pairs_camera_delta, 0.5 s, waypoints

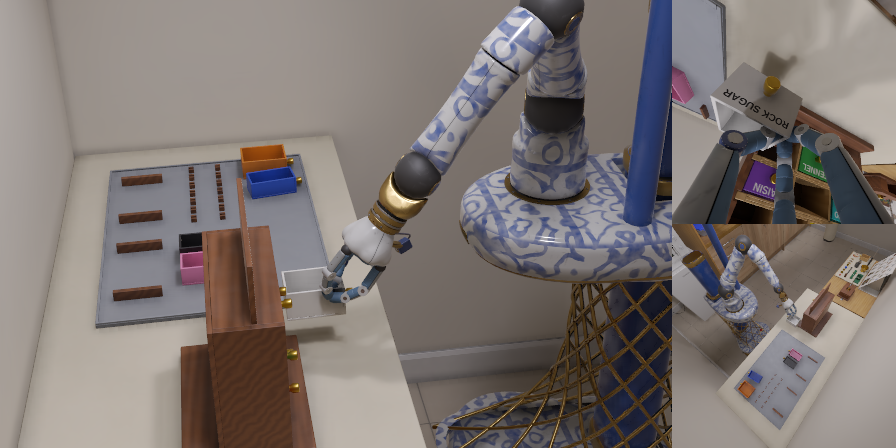R -6 114 1707, -54 77 35, 14 49 -86, 0, tips 0 -10 146, 4 4 145, -6 4 145. Base. Camera 1871, -3 -86 -50

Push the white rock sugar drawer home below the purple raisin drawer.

position x=+4 y=+34 z=-68 rotation rx=-0.4 ry=-0.6 rz=-0.1 grip=+19 thumb thumb_x=+0 thumb_y=+21 thumb_z=-13 index index_x=-23 index_y=-15 index_z=-20 middle middle_x=+24 middle_y=-15 middle_z=-20 | base forward=+0 left=+0 turn_left=+0.0
